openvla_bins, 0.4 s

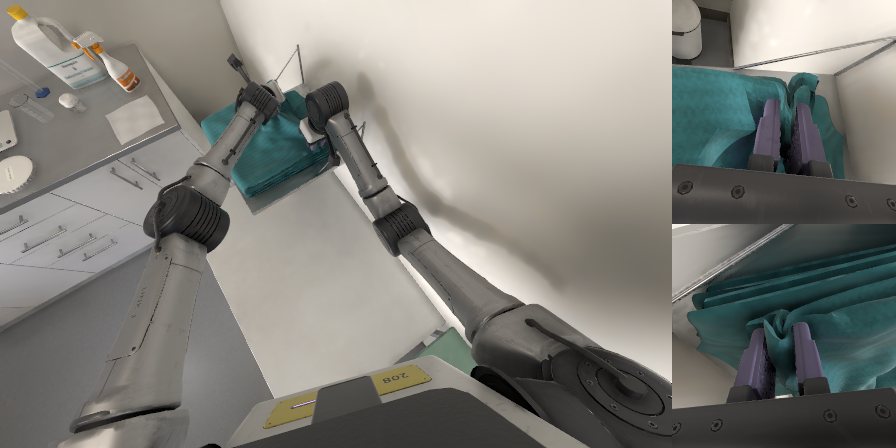R -61 -244 660, -24 11 96, -82 50 -26, 19. L -202 -393 680, -9 -59 80, 91 -38 -18, 10. Base. Head -14 72. Camera 961, 0 -31 -95

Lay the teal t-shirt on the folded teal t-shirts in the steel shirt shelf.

129 128 130 130 128 128 66 128 128 128 128 128 128 16 128 128 128 128 128
